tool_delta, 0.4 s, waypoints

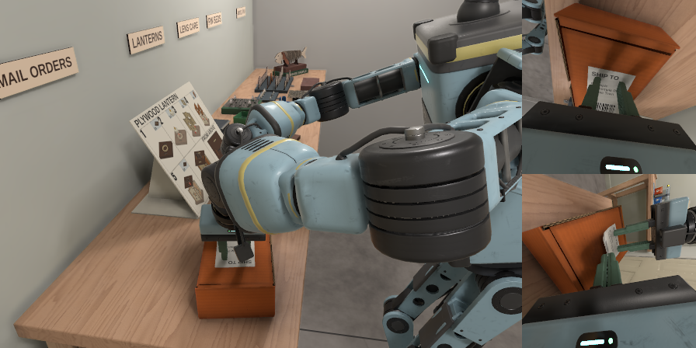R -57 440 664, 3 49 -87, 1 -87 -49, 0. L -54 457 573, -3 94 33, -100 -2 -2, 30. Base. Camera 549, 0 45 89, 100 1 0

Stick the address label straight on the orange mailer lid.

R500500500500500500500 L502500507501500500500 B500500500
